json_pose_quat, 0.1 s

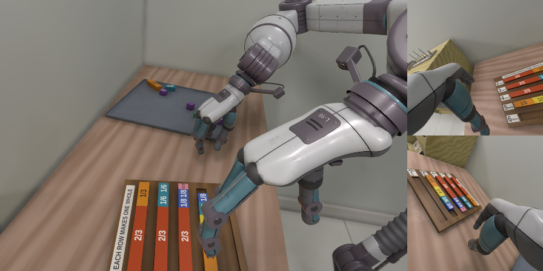R 622 -202 84, 5 1 -100, 92 38 5, 17, tips 21 32 153, 23 84 155, 8 54 93. L 650 233 262, 0 -1 -100, -98 -18 0, 119, tips 22 14 152, 30 -130 154, 6 -130 154. Base. Camera 799 489 543, -19 -84 -51, -98 15 13
{"right": {"position": [0.622, -0.202, 0.084], "rotation": [0.018, 0.555, 0.832, 0.017], "gripper": 0.017, "thumb": [0.021, 0.032, 0.153], "index": [0.023, 0.084, 0.155], "middle": [0.008, 0.054, 0.093]}, "left": {"position": [0.650, 0.233, 0.262], "rotation": [0.002, 0.767, -0.642, 0.002], "gripper": 0.119, "thumb": [0.022, 0.014, 0.152], "index": [0.030, -0.130, 0.154], "middle": [0.006, -0.130, 0.154]}, "base": [0.000, 0.000, 0.000]}

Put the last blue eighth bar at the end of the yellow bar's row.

{"right": {"position": [0.606, -0.258, 0.083], "rotation": [0.012, 0.472, 0.881, 0.018], "thumb": [0.022, 0.031, 0.153]}, "left": {"rotation": [0.002, 0.767, -0.642, 0.001]}}
